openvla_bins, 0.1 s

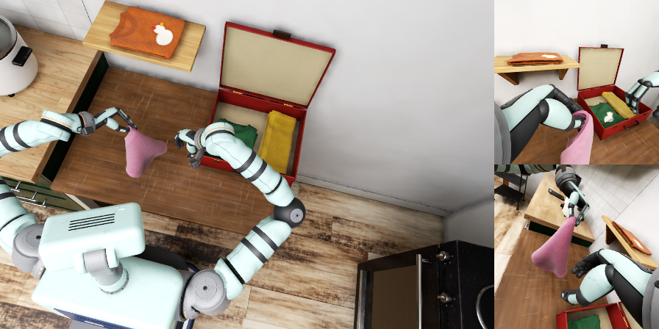R -190 -42 991, -27 48 83, -67 -71 20, 33, tips 13 17 104, 18 63 105, 4 64 105. L -345 -108 972, 64 45 62, -23 89 -40, 0, tips 12 -33 105, 18 -43 106, 4 -40 105. Base. Camera 2036, 12 -38 -92

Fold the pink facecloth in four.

131 129 128 124 126 137 124 128 128 128 128 128 128 128 128 128 128 127 127 128 128 128 0 128 128 128 128 128 128 128 128 128 128 128 128
